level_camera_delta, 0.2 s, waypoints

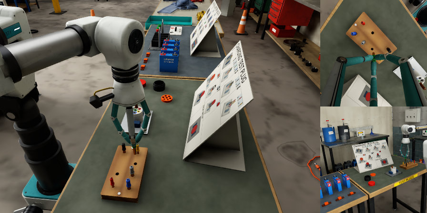R -75 433 429, 1 100 0, -15 0 99, 5, tips 0 -8 199, 8 5 199, -9 5 199. Base. Camera 545, 0 59 81, 100 0 0

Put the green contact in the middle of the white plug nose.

R496463552500500500495t500511496i486492494m514492494 B500500500
